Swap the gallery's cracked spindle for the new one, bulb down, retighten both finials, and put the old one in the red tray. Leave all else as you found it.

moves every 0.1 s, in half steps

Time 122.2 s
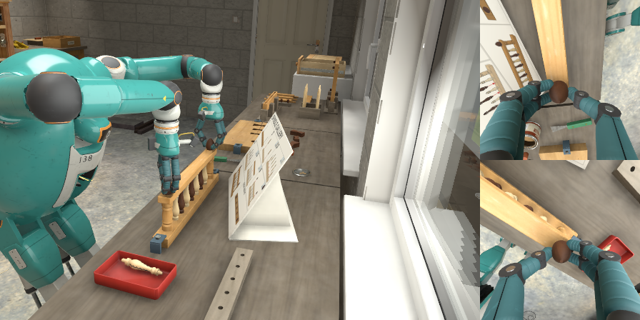C521 R457612493500600500533500405019t500482645i512518646m488518646e418544430 L478614584500600500413500549019t500518645i512482646m488482646e451558654

R502500500500570500500t500514495i500490497m500490497 L502502500500570500500
R502500500t500516493i500489496m500488496
L502502500500504500500
R502500500500500500500t500511496i500493498m500492498
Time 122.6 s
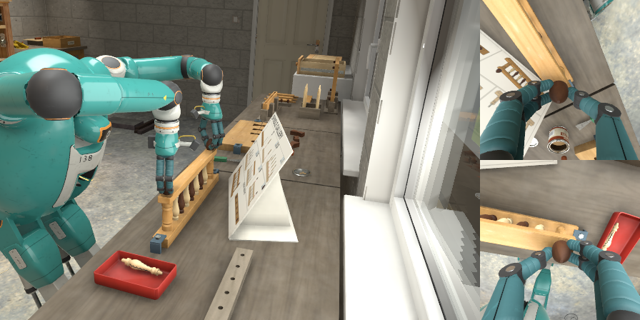C521 R457612493500600500502500400019t500482645i512518646m488518647e418543430 L478614584500600500432500574019t500518645i512482646m488482646e451559655

hold
Rt500508497i500495498m500494498 Lt500488496i500509497m500509497
Rt500503499i500498499m500498499 Lt500496499i500503499m500503499
Rt500499500i500501500m500501500 Lt500501500i500499500m500499500
Rt500498500i500502500m500502500 Lt500502500i500498500m500498500
R502500500500492500500t500497500i500503500m500503500 L500502500500490500500t500503500i500497500m500497500
R500500500500452500500t500497500i500504500m500504500 L500502498500452500500t500503500i500496500m500496500
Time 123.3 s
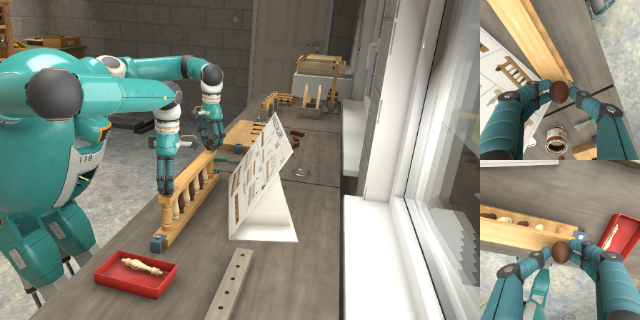C521 R458612493500600500505500400024t500479646i512521646m488521647e419543430 L479614584500600500430500572024t500521646i512480646m488480646e451559654

R498500500500410500500i500502500 L498500498500412500500t500503500i500496500m500496500e500492500
R498500498500392500500t500498500m500503500 L498498500500392500500i500498500
R498500498500388500500i500501500 L498498500500388500500i500499500
R498502500500388502500t500499500m500501500e500504498 L500500498498386500500t500501500
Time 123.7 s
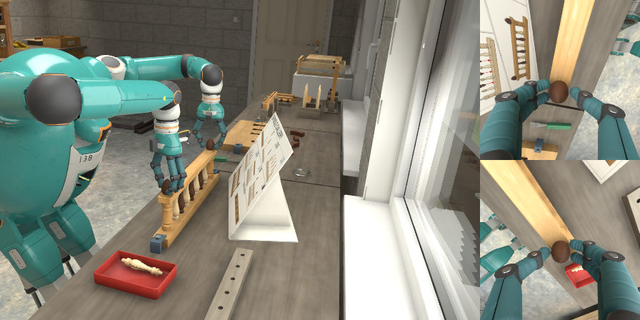C521 R457612493500600500578500438030t500476646i512523646m488524647e418545429 L478614584500600500400500495031t500524646i512477646m488476647e451558654

R500500500500388502500t500499500 L500500498498388500500
R500498498500388500500 L500498500500388500500
R500500498502388500500 L500498500500386500500i500499500e500494500
R500500498502388500500 L502500498500386500500
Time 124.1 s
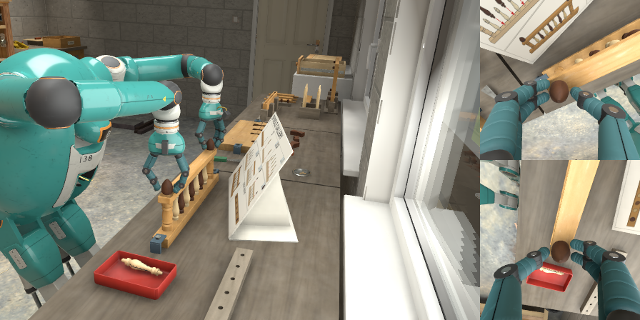C521 R457612493500600500599500517031t500475646i512524646m488524647e418547429 L478614584500600500438500421032t500525646i512476646m488476647e451557654

R500500498500388500500e500502500 L500500498500388500500
R500500500500386500500 L500500500500388500500
R500500500500388500500 L502498500500388498500
R502500500500388500500 L502500500500388500500
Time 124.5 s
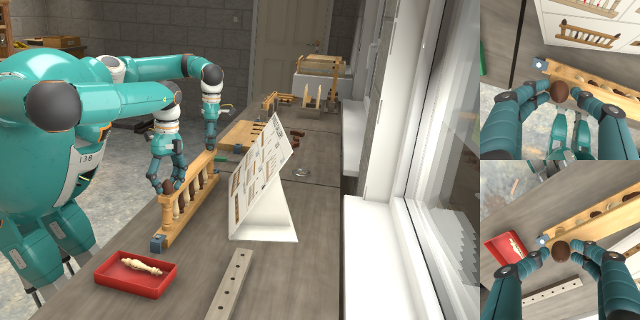C521 R457612492500600500552500585031t500475646i512524646m488524647e418548429 L479613584500600500518500402032t500525646i512476646m488476647e451557654

R502500500500388500500e502502500 L502500500500388500500e500492500
R502500500500388500500 L502500502500386500500
R500500500500388500500 L500498502500388500500
R502500500500388500500 L500498500500388498500
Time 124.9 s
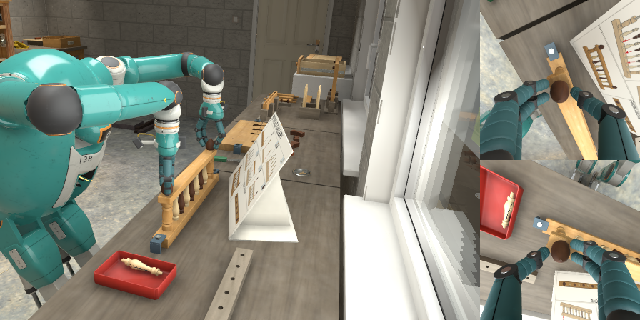C521 R457612492500600500471500596031t500475646i512524646m488524647e418550428 L479613584500600500586500448032t500525646i512476646m488476647e451556654

R502500500500388500500e500502500 L500500500500388498500
R502500502500388500500 L500500500500388500500
R500500502500386500500 L500500502498388500500
R500502502500386500500 L500502502498386500500
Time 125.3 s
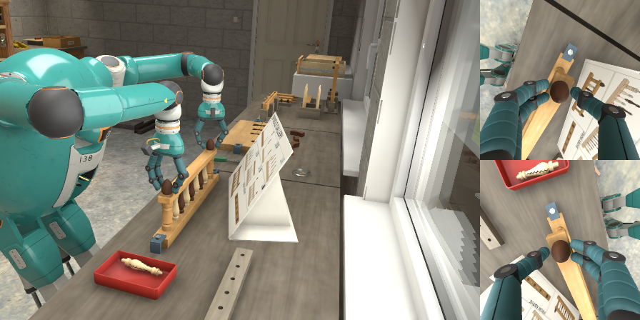C521 R458612493500600500409500541031t500475646i512524646m488524647e419551429 L479613584500600500595500530032t500525646i512476646m488476647e451556654

R500498500500388500500e500502500 L500498502500386500500e500492500
R500500500500388500500 L500498500500388500500
R500500500502388500500 L500498500500388500500
R500500502500388500500e500502500 L498500500500388500500
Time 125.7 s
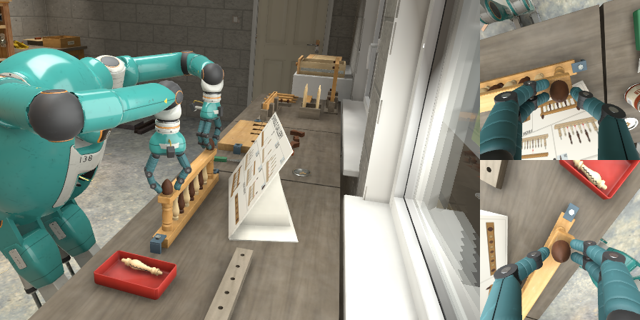C521 R458612493500600500409500459031t500475646i512524646m488524647e419553429 L479613584500600500541500591032t500525646i512476646m488476647e451555654

R500500502500396500500 L498500500500394500500
R500498502500434500500 L498500500500434500500
hold
R500500500500496500500 L500500500500496500500
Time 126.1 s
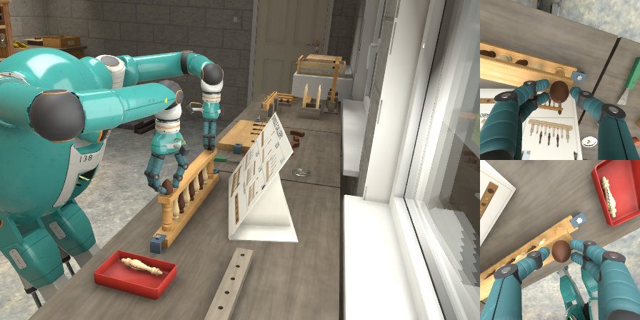C521 R458612493500600500432500427031t500475646i512524646m488524647e419553429 L478613584500600500502500600032t500525646i512476646m488476647e451555654

hold
hold
Rt500504500i500497501m500495500 Lt500495500i500504500m500504500
Rt500505500i500496501m500494500 L500500500500502500500t500494500m500505500
Rt500505500i500495500 Lt500494500i500505500
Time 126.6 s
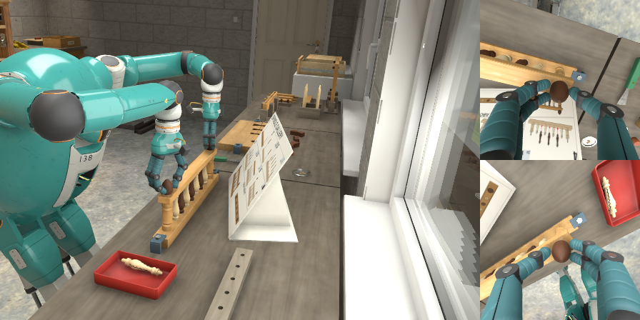C521 R458612493500600500432500427026t500478646i512522647m488521647e419553429 L479613584500600500502500600026t500522646i512478646m488479647e450555654

Rt500505500i500494500m500494500 Lt500499499i500505500m500505500
R500500500500502500500t500501500i500497500m500499500 Lt500500499m500500499
Rt500509496i500492497m500492497 Lt500498499i500499500m500501500
Rt500519492i500486494m500485494 Lt500488496i500505498m500507498
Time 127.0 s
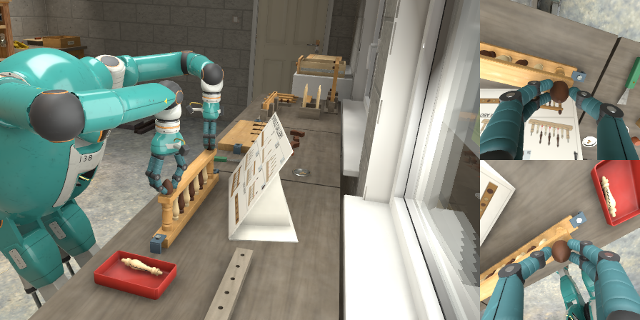C521 R458612493500600500431500427022t500480646i512519647m488519647e419553429 L479613584500600500502500600024t500522646i512481647m488480647e450555654

R500500500500508500500t500522490i500483493m500482493 L500500502500508500500t500478492i500513495m500515495
R500498500500548500500t500517493i500487495m500487495 L502498500500548500500t500473487i500519492m500520492
R500498500500590500500m500487495 L502498498500592500500t500475488m500520492
R500498498500610498500e498490498 L502498498500610500500m500520492
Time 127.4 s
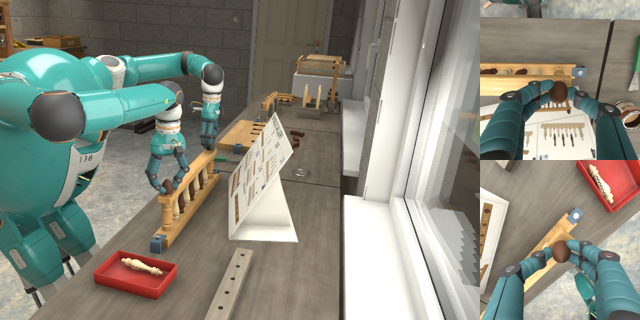C521 R458612493499600500416499446019t500482645i512518646m488518646e419553429 L479613585500600500527500596019t500518645i512483646m488481646e450555654

R500498498500614498500 L502496498500614500500e502496498
R500498498500614500500 L500496498500616500500
R500498500500614500500 L500496496500616500500
R500498500500616500500e498490500 L500496496500614500500
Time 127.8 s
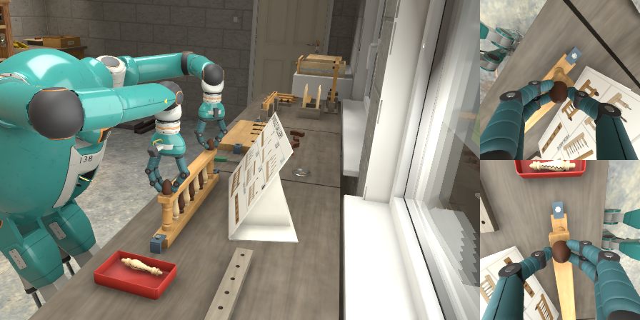C521 R458612492500600500408500539019t500482645i512518646m488518646e419552428 L479613584500600500595500533019t500518645i512483646m488481646e451556654

R500498500500616500500t500518492i500487495m500486495 L498496496500614500500
R498498500500614500500t500520491i500485494m500485494 L498496496500614500500
R498498500500614500500t500518492i500487495m500487495 L498496498500616500500
R498498500500614500500t500520490i500485494m500485494e500490502 L496496498500616500500
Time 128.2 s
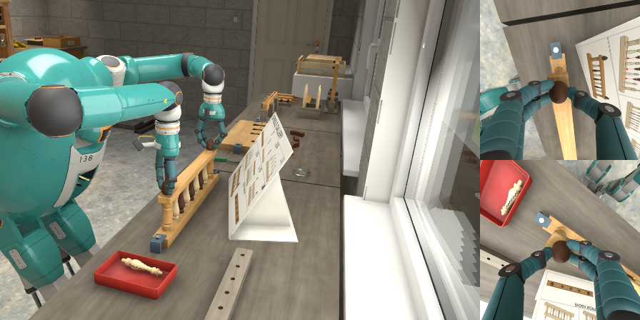C521 R458612492500600500470500595018t500482645i512518646m488517646e418550428 L479614584500600500586500450019t500518645i512483646m488481646e451557654

R498498500500614500500t500518492i500487495m500487495 L496496498500614500500e502498498
R498498502498614500500t500520490i500485494m500485494 L496496498500614500500
R498498502498616500500t500523489i500483493m500483493 L496496500500614500500
R500498502500616500500t500524488i500482493m500482493e498490500 L496496500500616500500
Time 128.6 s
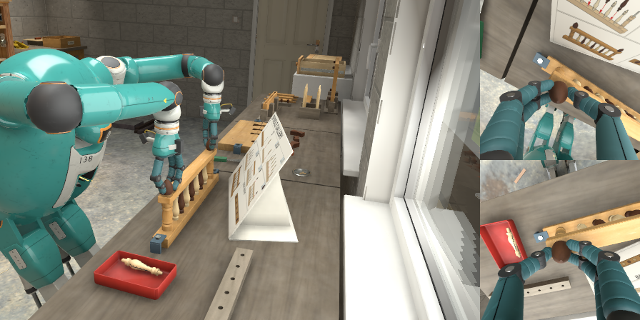C521 R457612492500600500553500585018t500482645i512517646m488517646e418549429 L479614584500600500518500402019t500518645i512483646m488481646e451557654

R500496502500614500500 L496496500500616500500
R500496502498614500500i500483493 L496496502500614500500
R500498502498614500500e500490502 L496496502500614500500e498496502
R500498502500614500500 L496496502500614500500
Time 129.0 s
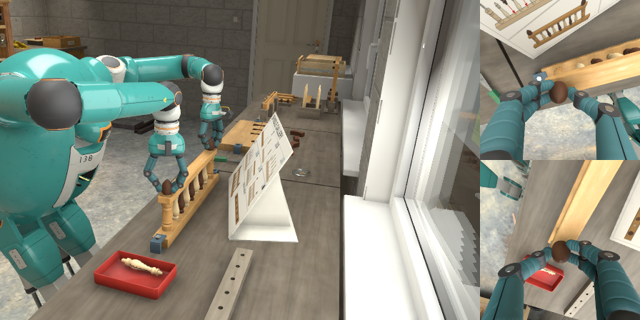C521 R457612493500600500597500526018t500482645i512517646m488517646e418547429 L479614583500600500446500416019t500518645i512483646m488481646e451558654

R500496502500616500500 L498496504500614500500
R500496502500616500500 L498496504500614500500
R502498502498614500500t500522490i500485494m500485494e500486502 L498496504500616500500
R502498502500614500500t500517493i500489496m500489496 L500496504500616500500
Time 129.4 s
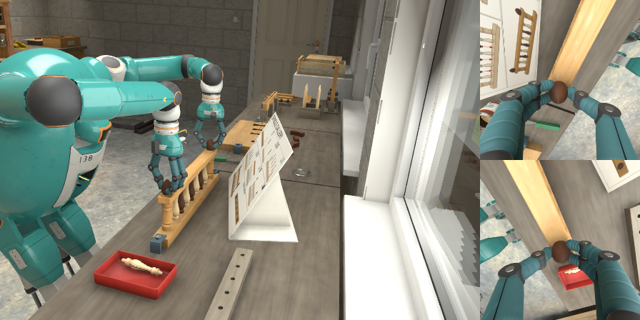C521 R457612493500600500576500435018t500482645i512517646m488517646e418545429 L478614584500600500400500497019t500518645i512483646m488481646e451558654

R502496500500608500500t500519491i500487495m500487495 L500496502500606500500e500496500
R500498500500568500500t500522490i500485494m500484494 L500496502500566500500
R500498500500526500500t500524489i500483494m500481493 L500496502500526500500
Ri500484494
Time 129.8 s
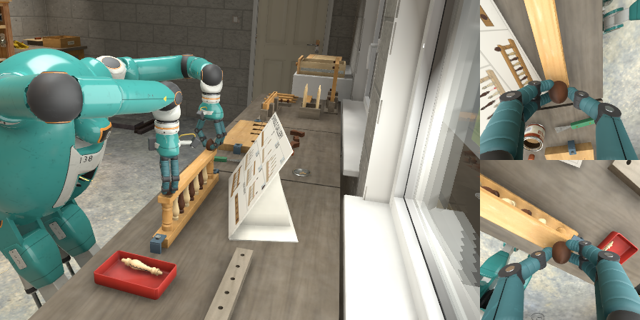C521 R458612493500600500535500406018t500482645i512517646m488518646e418545430 L478614584500600500411500546019t500518645i512483646m488481646e451558655

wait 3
R498496498
hold
L500496500
hold
hold
Rt500513495i500492497m500490497 Lt500487495i500509497m500510497
Rt500501500i500499500m500499500 Lt500499500i500501500m500501500
Rt500499500i500501500m500501500 Lt500501500i500499500m500499500
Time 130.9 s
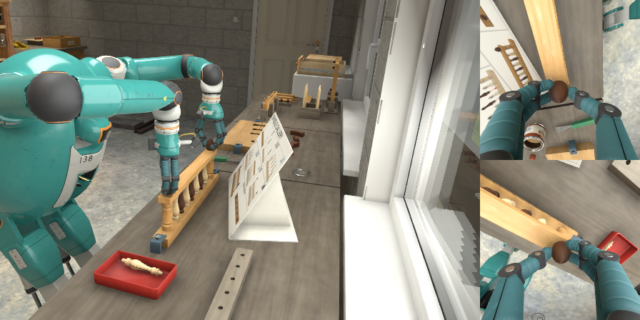C521 R458612493500600500535500406019t500481645i512517646m488518647e418545430 L478614584500600500411500547020t500519646i512482646m488481646e451558655

R498494498t500498500i500503500m500503500 L500494500t500502500i500498500m500497500
R498478498t500497499i500504499m500504499 L500478500t500503499i500497499m500496499
R498456500t500493500i500508500m500508500 L498458500t500508499i500492500m500492500
R496436500t500484500i500517500m500515500 L496438500t500517499i500483500m500484500
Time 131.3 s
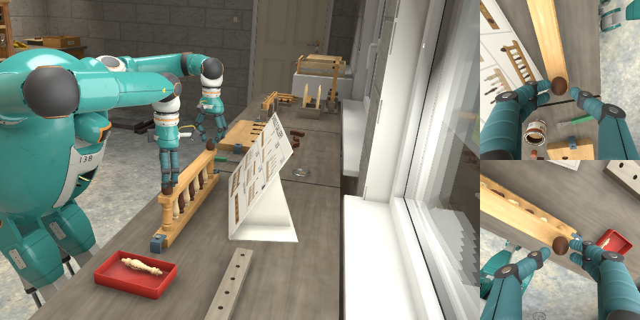C521 R457605493500600500534500406032t500475645i512524646m488525646e417542429 L478607584500600500412500547033t500526645i512476646m488475646e451556654

R492426503t500480500i500521500m500520500e488458503 L490426501t500520500i500479501m500480501
R473426508t500484500i500517500m500516500 L470428506m500485500
R451436512 L451436512
R437450515 L437450515m500497500
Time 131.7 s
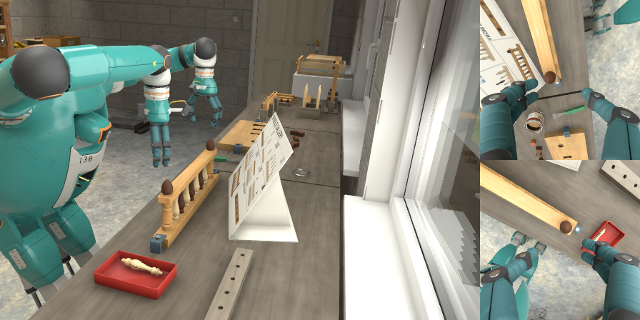C521 R449590495501600500534500406068t500457645i512542646m488542647e414534429 L471592586500600500412500547068t500543645i512458647m488458646e448550656

R435460515 L433462515e470466524
R443470512 L441470514t500501500
R455478509 L455476509
R474490506 L476490506
